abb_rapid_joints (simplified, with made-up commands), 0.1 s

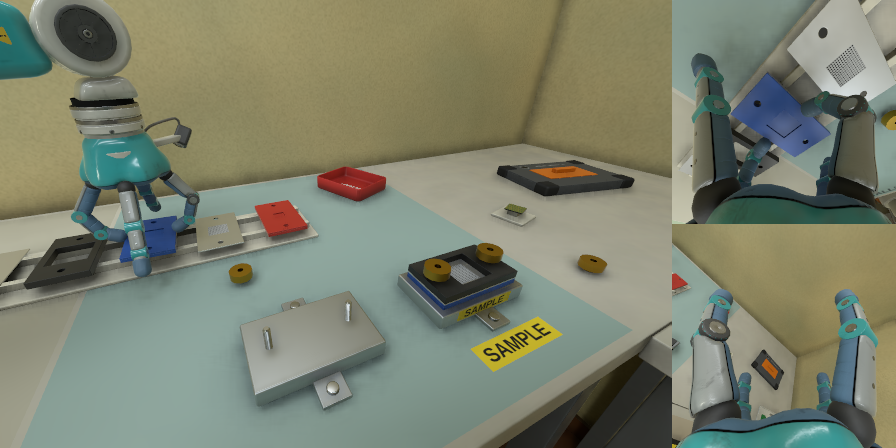R joints 17 72 49 139 -95 81 -64, 358 -372 441, 92 30 -24, 33 -94 7, 126, tips 0 -73 123, 72 0 123, 0 72 123, -72 0 123. L joints 63 38 -56 84 -109 94 -19, 513 191 28, -1 0 -100, 32 -95 0, 49, tips 0 32 114, 86 0 117, 0 -30 112, -86 0 117. Torso joints 450. Base. Head -6 29. Camera 167 -10 219, 87 -10 -48, -11 -99 0
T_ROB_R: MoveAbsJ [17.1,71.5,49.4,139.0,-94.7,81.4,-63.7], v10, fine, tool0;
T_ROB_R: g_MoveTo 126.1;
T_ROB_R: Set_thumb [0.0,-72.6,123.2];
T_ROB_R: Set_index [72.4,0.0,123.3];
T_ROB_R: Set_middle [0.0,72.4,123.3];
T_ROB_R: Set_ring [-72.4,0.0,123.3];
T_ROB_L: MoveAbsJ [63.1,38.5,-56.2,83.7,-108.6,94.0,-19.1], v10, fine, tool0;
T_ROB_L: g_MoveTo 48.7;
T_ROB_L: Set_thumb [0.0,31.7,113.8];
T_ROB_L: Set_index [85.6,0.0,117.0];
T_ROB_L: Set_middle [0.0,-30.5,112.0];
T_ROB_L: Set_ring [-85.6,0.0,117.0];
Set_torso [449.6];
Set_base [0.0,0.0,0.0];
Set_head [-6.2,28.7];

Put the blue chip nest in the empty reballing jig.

T_ROB_L: MoveAbsJ [64.6,39.2,-55.7,85.6,-107.0,95.9,-20.6], v100, fine, tool0;
T_ROB_L: g_MoveTo 33.9;
T_ROB_L: Set_thumb [0.0,25.7,110.8];
T_ROB_L: Set_index [87.4,0.0,115.8];
T_ROB_L: Set_middle [0.0,-23.1,108.7];
T_ROB_L: Set_ring [-87.4,0.0,115.8];
Set_base [-0.2,0.0,0.0];
